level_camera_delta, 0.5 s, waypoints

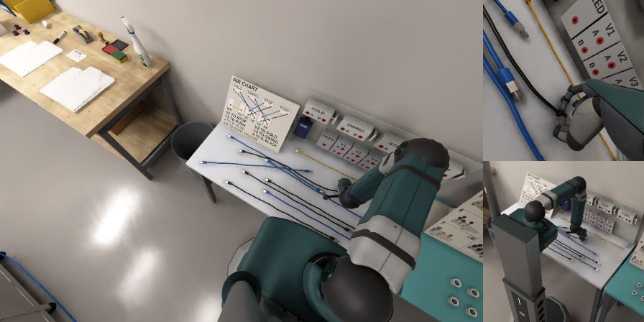R 499 995 318, 22 97 -8, 36 0 93, 2, tips 16 34 106, 24 57 107, 6 45 63. Base. Camera 1846, 0 90 44, 100 0 0

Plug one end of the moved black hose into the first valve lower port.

R500502499500500500516t500491500i495513501m500498508 B500500500
